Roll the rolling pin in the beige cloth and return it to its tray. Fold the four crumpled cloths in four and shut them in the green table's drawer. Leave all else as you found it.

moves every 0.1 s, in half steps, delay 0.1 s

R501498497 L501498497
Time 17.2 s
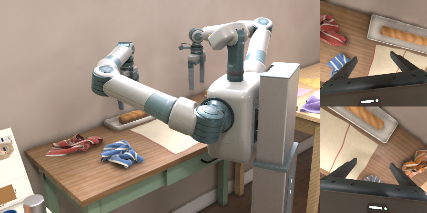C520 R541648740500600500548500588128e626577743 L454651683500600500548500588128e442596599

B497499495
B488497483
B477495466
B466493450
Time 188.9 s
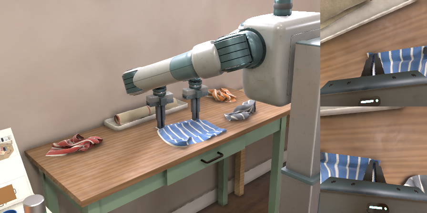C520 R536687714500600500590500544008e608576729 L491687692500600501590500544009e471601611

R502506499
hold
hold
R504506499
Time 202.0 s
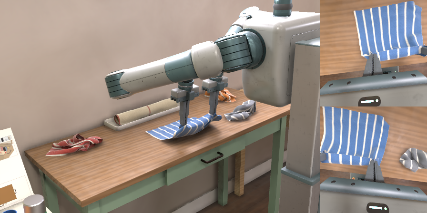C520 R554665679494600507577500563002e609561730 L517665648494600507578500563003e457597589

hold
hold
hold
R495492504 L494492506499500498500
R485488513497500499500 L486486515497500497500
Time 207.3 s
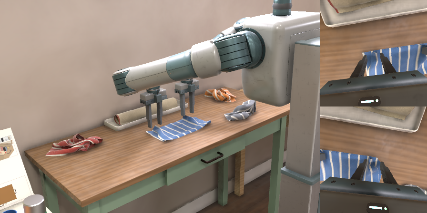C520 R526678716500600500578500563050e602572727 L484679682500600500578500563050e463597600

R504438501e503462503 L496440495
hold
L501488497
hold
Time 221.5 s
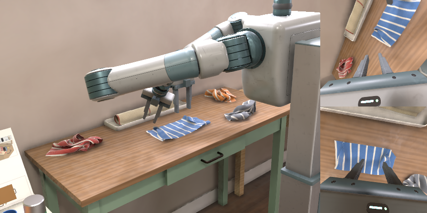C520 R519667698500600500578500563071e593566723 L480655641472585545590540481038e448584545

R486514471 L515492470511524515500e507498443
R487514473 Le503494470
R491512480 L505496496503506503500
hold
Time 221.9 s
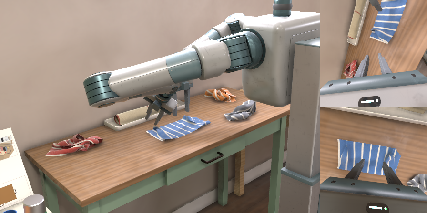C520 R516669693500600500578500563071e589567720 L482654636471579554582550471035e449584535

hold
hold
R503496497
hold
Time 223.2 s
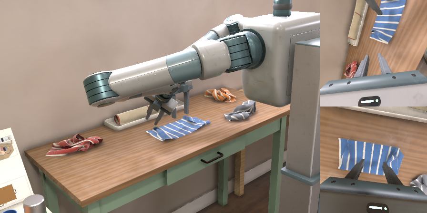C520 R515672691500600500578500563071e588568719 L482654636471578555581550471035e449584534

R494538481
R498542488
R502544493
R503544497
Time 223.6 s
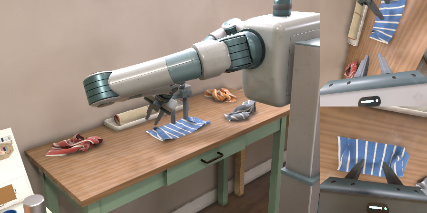C520 R514678688500600500578500563071e585573717 L482654636471578555581550471035e449584534

R502540499
R502532499
R502520499e496510495
hold
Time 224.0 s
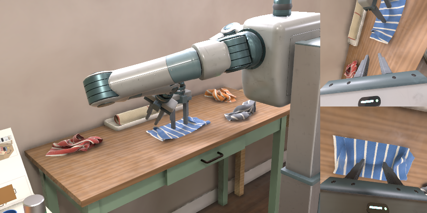C520 R514684688500600500578500563071e585578716 L482654636471578555581550471035e449584535

R503502501501500502500
hold
hold
hold
hold
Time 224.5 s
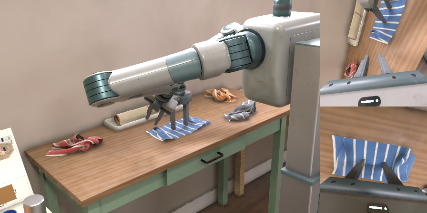C520 R514685688500600500578500563071e584578716 L482654636471578555581550471035e449584534

hold
R504500499
R504504499
R504506499
R502508499
R502506499
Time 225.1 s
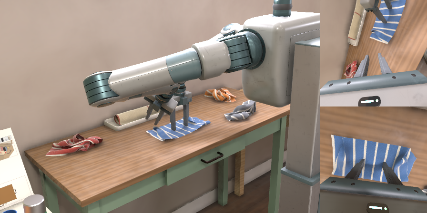C520 R514686688500600500578500563071e584578716 L482654636471578555581550471035e449584534

R502508499
R502508499500500500497
R502506499500500500490
hold
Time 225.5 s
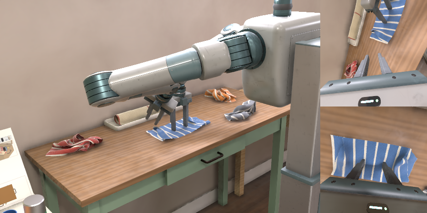C520 R514687688500600500578500563061e584579716 L482654636471578555581550471035e449584534

R504506501500500500490
R504504501500500500490
R504504501500500500492
hold
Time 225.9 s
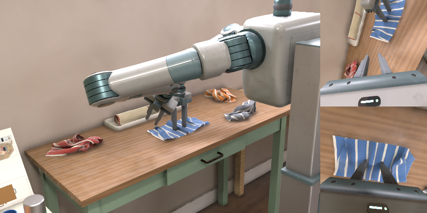C520 R514687688500600500578500563043e584579716 L482654636471578555581550471035e449584535

R504504499500500500490
R504504499500500500490
R504504499500500500492
hold
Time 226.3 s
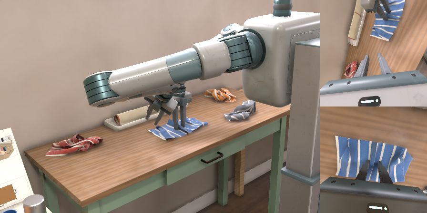C520 R514687688500600500578500563026e584579716 L482654636471578555581550471035e449584535

R504506499500500500490
hold
R504504501500500500493
hold
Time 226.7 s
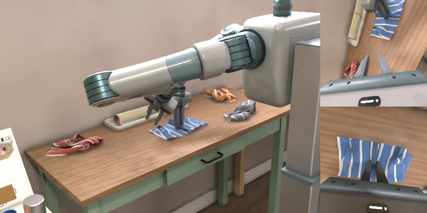C520 R514687688500600500578500563012e584579716 L482654636471578555581550471035e449584535

R506504500500500500494
R506504500500500500494
R506506500500500500495
R504504501500500500495
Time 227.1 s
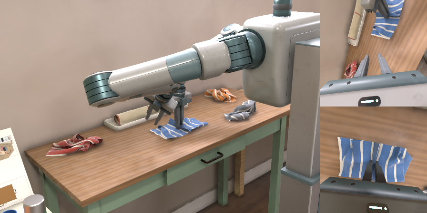C520 R514687688500600500578500563003e584579716 L482654636471578555581550471035e449584534

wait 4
R504500501
R504492501
R504480499
R504470499
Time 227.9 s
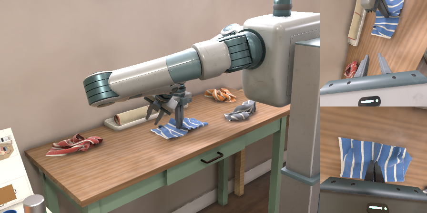C520 R514687688500600500578500563003e584579716 L482654636471578555581550471035e449584535

R504462499
R504460499
R504458499
R504458499
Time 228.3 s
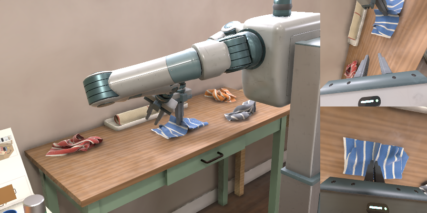C520 R514681688500600500578500563003e585576717 L482654636471578555581550471035e449584534

R504458499499498498500
R504460499e501474502
R502466499e498480501
R502472499e497482499
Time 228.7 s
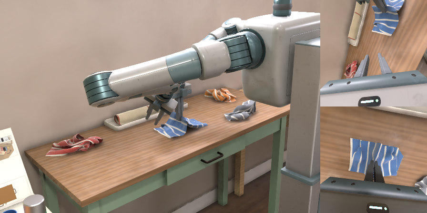C520 R514675688500600500577500563003e586572718 L482654636471578555581550471035e449584534

Re500492500
hold
hold
R502496499
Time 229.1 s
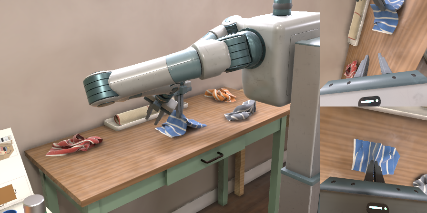C520 R514672687500600500577500563003e586569718 L482654636471578555581550471035e449584534

hold
hold
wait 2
R504486501
R504472501
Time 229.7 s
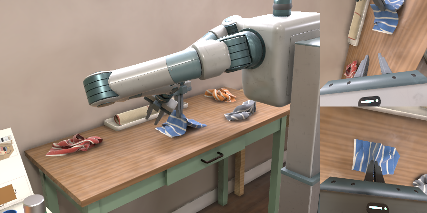C520 R514672687501600500577499563003e585569718 L482654636471578555581550471035e449584534

R502452499
R502438499499500503500
R501428497
R502422499e508450504
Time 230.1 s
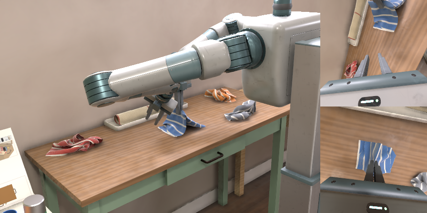C520 R514666688500600500577500563003e586566719 L482654636471578555581550471035e449584534

R502420499e504448501
R504422499
R502432499
R502446499500502500500
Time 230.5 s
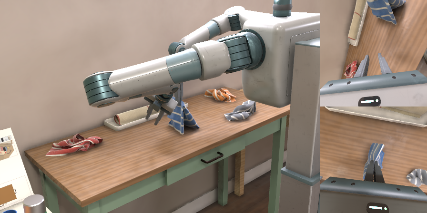C520 R514654687499600500577501563003e588557719 L482654636471578555581550471035e449584534

R504468499
hold
R504494499
hold
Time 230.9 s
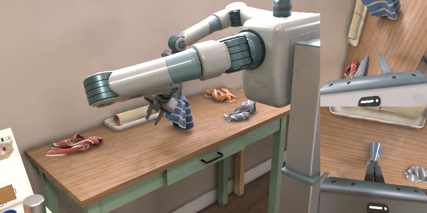C520 R514647687499600500578501563003e589554720 L482654636471578555581550471035e449584534

hold
hold
hold
hold
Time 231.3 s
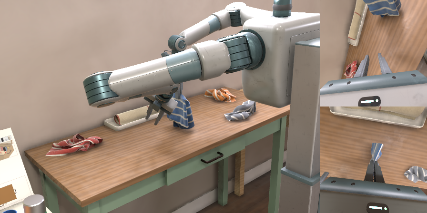C520 R514647687500600500578501563003e589553720 L482654636471578555581550471035e449584534

hold
hold
hold
hold
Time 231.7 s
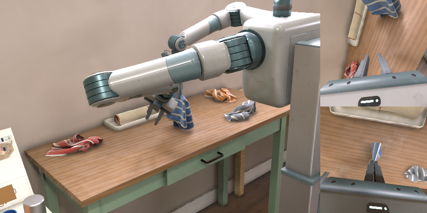C520 R514647687500600500578500563003e589553720 L482654636471578555581550471035e449584534

hold
hold
hold
hold
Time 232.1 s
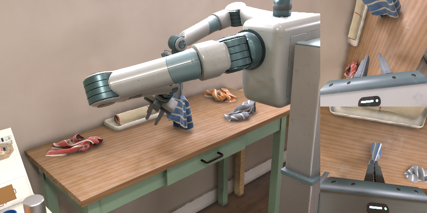C520 R514647687500600500578500563003e589553720 L482654636471578555581550471035e449584534

hold
hold
hold
hold
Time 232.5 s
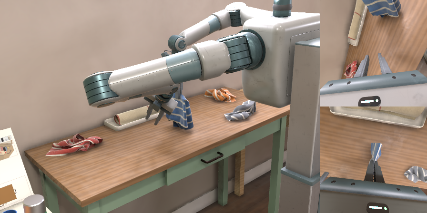C520 R514647687500600500578500563003e589553720 L482654636471578555581550471035e449584534

hold
R502510499496500506500
R502522499491500511500
R502542499485500518500
R502552499480498523500
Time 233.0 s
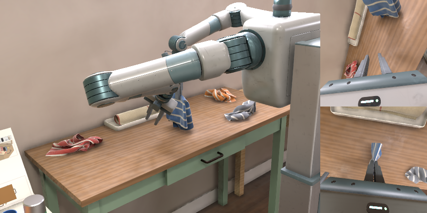C520 R514649687498600498578503563003e590555721 L482654636471578555581550471035e449584534

R505556503478500528500
R510554505478500530500
R520550515478500530500e592568537
R530548520476500531500e600564535
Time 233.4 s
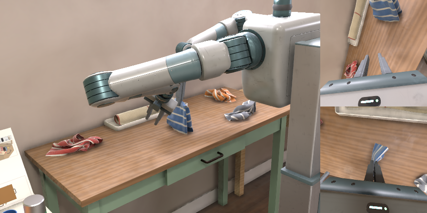C520 R514657688484598487576521562003e600565726 L482654636471578555581550471035e449584534

R538544527476500529500e607568530
R543542530476500529500
R542540531476500529500
R542538531478500528500
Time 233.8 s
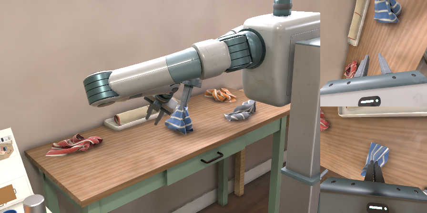C520 R519665691469592474571540558003e617576732 L482654636471578555581550471035e449584534

R539538529478500528500
R539538529478500528500
R539536529478500530500
R540536531478502530500
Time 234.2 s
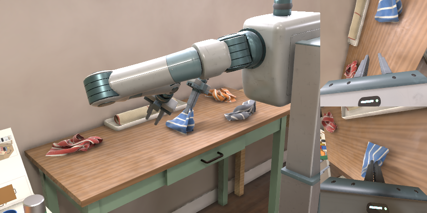C520 R525671696456582463563558552003e634588733 L482654636471578555581550471035e449584534

R542532531478502528500
R542530532480500528500
R545528534481500525500
R545526534484500522500
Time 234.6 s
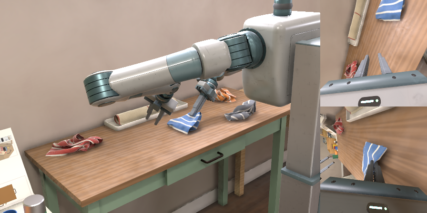C520 R531677701444569454553573543003e649601730 L482654636471578555581550471035e449584534

R542520531489500516500
R533514525492500513500e530530484
R521508514e514514491
Re505506496
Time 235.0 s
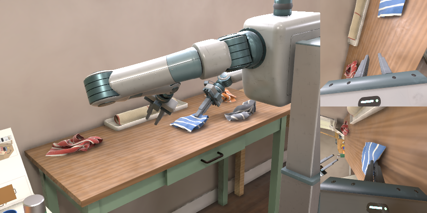C520 R538681707437559449545581537003e657610725 L482654636471578555581550471035e449584534

hold
hold
hold
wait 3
R499498498
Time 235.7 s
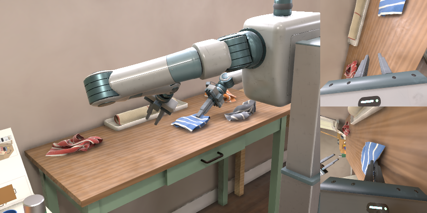C520 R539682708436557448544582536003e659610725 L482654636471578555581550471035e449584534

hold
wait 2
R502498499500500500507
R502498499500500500517
R504496501
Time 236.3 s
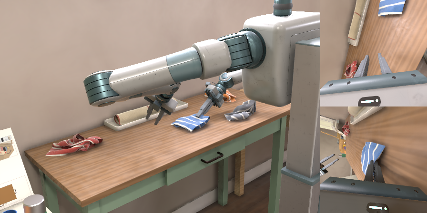C520 R539682708436557448544582536008e658610725 L482654636471578555581550471035e449584534

R505494503
R510492505
R513488506500500500503
R518484511
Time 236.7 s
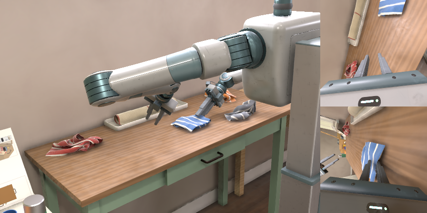C520 R539681708437557448544582536020e659610725 L482654636471578555581550471035e449584534

R521480514
R527476518
R530472522500500500503
R536466526
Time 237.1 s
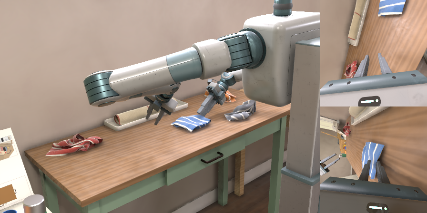C520 R542679710437557448544582536023e662608725 L482654636471578555581550471035e449584534

R537466528
R528472520
R516484511
hold
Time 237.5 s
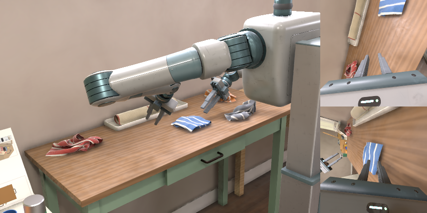C520 R548674715436557448544582536026e667605726 L482654636471578555581550471035e449584534

hold
hold
hold
B496500500
B484500500
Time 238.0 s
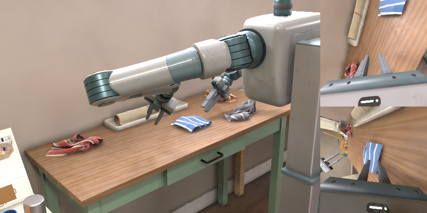C520 R548673716437557448544582536026e667605726 L482654636471578555581550471035e449584534

B467500500
B453500501
B446500501
B446500501
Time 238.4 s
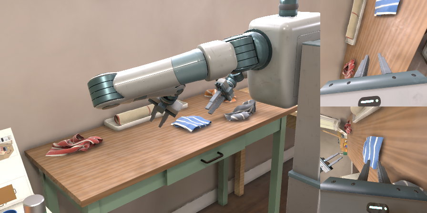C520 R555674707437557448544582536026e675604717 L489654628472579555582550471035e456584525

B453500500
B467500500
B485500500
hold
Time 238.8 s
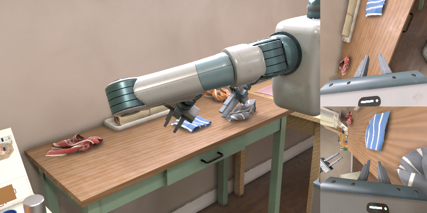C520 R568673691436557448544582537026e686605702 L502653611471578555581551471035e469584510

hold
hold
hold
hold
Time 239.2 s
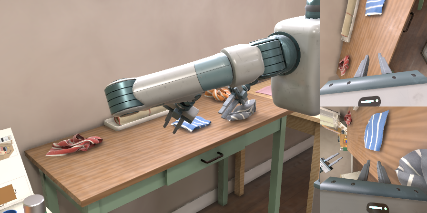C520 R567674692437557448544582536026e686605702 L501654613471579555582550471035e469584510

hold
hold
hold
hold
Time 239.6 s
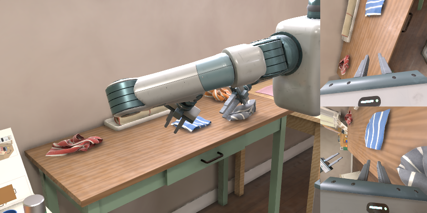C520 R568673691437557448544582536026e687605702 L502654611471578555581550471035e469584510

hold
hold
L515502506498504501495
L530510515494510502500
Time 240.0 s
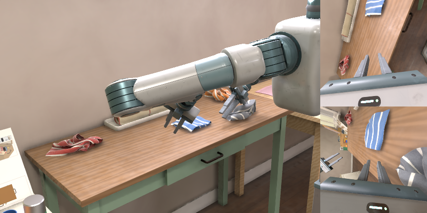C520 R568673691437557448544582536026e687605702 L502654612471578555581550471035e469584510

L552518531488518502500
L569526538482524504500
L579530543480530502500
L585534542480530502500e504518621
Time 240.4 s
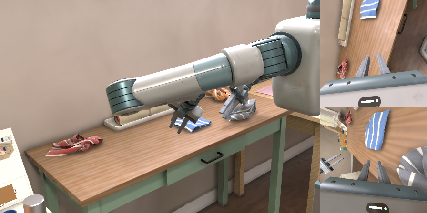C520 R568673691437557448544582536026e687605702 L508656616475581553578549462030e468586519

L586536539480532502500e508512621
L588536536480530504500
L585538533483526506500
L586540531486522509500
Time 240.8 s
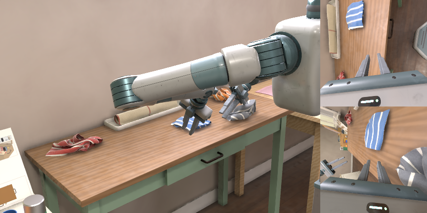C520 R568673691437557448544582536026e687605702 L522662623482586547569545444030e469589538

L587542526489514512500
L591542521495506516500
L592540518497502518500
L592542516500500519500e583576624
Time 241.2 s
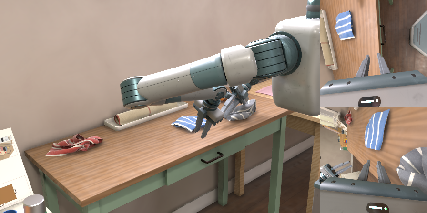C520 R568673691437557448544582536026e687605702 L535669628481588543561545434030e475597558

L585546516501498521500e585574613
L577550517502498520500e589570599
L563556517502498518500
L549560520502500514500
